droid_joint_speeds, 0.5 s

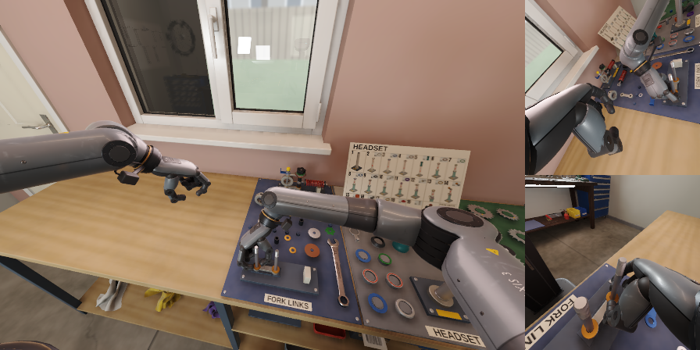R joints 75 32 -79 92 119 -67 -31, 405 72 29, -41 -22 -89, -27 96 -11, 9, tips 18 28 108, 25 62 109, 6 45 64, -14 43 56. L joints 51 116 -41 134 120 -45 -8, 469 266 232, 0 -1 -100, -73 68 -1, 13, tips 17 -25 108, 26 -67 109, 6 -44 75, -13 -40 67. Torso joints 602. Base. Camera 137 13 568, 81 12 -58, 15 -99 0

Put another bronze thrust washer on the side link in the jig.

[0.00, 0.00, 0.00, 0.00, 0.00, 0.00, 0.00, 0.87, -0.004, -0.021, 0.006, 0.000, 0.019, 0.007, 0.000, 0.000, 0.000, 0.000, 0.000, 0.000, 0.00, 0.00, 0.00, 0.00, 0.00, 0.00, 0.00, 0.86, 0.000, 0.000, 0.000, 0.000, 0.000, 0.000, 0.000, 0.000, 0.000, 0.000, 0.000, 0.000, 0.000, 0.000, 0.000, 0.000]
